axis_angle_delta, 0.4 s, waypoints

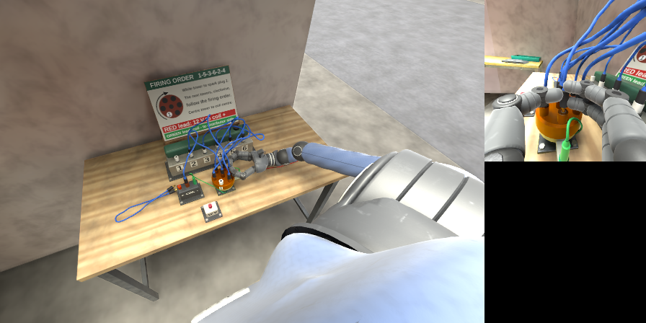R 629 -386 137, 43 90 0, 90 -43 4, 3, tips 0 -15 159, 15 6 162, -15 14 161. Base. Head -38 50. Camera 113 -58 899, 51 -40 -77, -62 -78 0

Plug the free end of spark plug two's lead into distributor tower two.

position: -0.1 0.1 -0.7; rotation: 0.23 0.96 -0.13 0.2; gripper: 0.0; thumb: 0.0 1.8 -1.2; index: 0.0 -1.7 -1.1; middle: 0.0 -1.6 -0.9
base: 0.0 0.0 0.0
